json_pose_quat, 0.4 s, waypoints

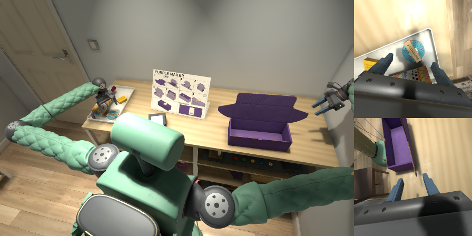R 828 -598 1059, -16 55 -82, 97 24 -3, 50. L 539 672 920, 0 0 -100, -91 40 0, 100. Base. Camera -185 -260 1902, 60 32 -74, 40 -91 -7
{"right": {"position": [0.828, -0.598, 1.059], "rotation": [0.245, -0.594, -0.747, -0.172], "gripper": 0.050}, "left": {"position": [0.539, 0.672, 0.920], "rotation": [0.003, 0.546, -0.838, 0.001], "gripper": 0.100}, "base": [0.000, 0.000, 0.000]}

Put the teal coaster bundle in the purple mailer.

{"right": {"position": [0.827, -0.597, 1.059]}, "left": {"position": [0.540, 0.672, 0.841], "rotation": [0.002, 0.546, -0.838, 0.001]}, "base": [0.000, 0.000, 0.001]}
